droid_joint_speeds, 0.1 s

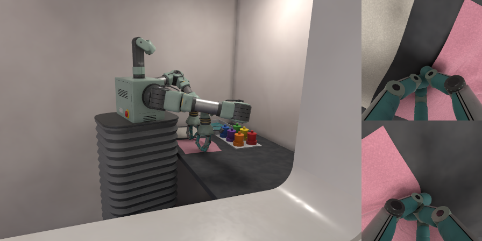R joints 80 42 -97 134 -139 110 45, 339 -183 893, -2 -8 -100, -97 -23 4, 13, tips 0 7 143, -23 -7 130, -10 9 141. L joints 101 12 -118 114 -114 80 30, 398 41 898, 2 10 -99, 68 -73 -6, 5, tips 0 7 149, -8 0 143, -14 -9 149. Torso joints 389. Base. Camera -479 -1257 1396, 50 83 -24, 86 -52 1

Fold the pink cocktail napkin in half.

[0.01, 0.01, 0.00, 0.00, 0.01, 0.00, -0.01, 0.90, 0.000, 0.000, 0.000, 0.000, 0.000, 0.000, 0.000, 0.000, 0.000, 0.00, 0.00, 0.00, 0.00, 0.00, 0.00, 0.00, 1.00, 0.000, 0.000, 0.000, 0.000, 0.000, 0.000, 0.000, 0.000, 0.000, 0.000, 0.000, 0.000, 0.00]
